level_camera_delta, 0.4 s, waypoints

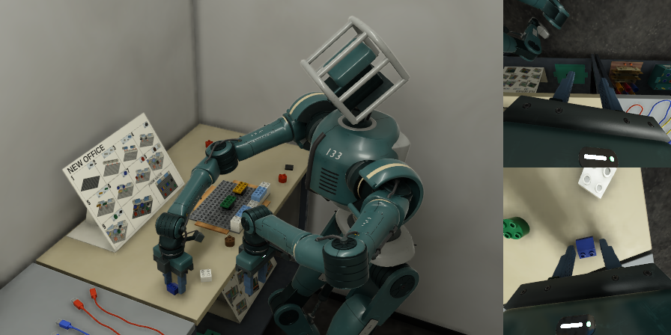R -206 1081 1123, -1 100 0, 77 1 -64, 46. L 19 996 1039, 0 100 0, -59 0 -81, 46. Base. Camera 1103, 0 52 85, 100 -1 0

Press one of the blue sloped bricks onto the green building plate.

R500504501500500500460 B500500500
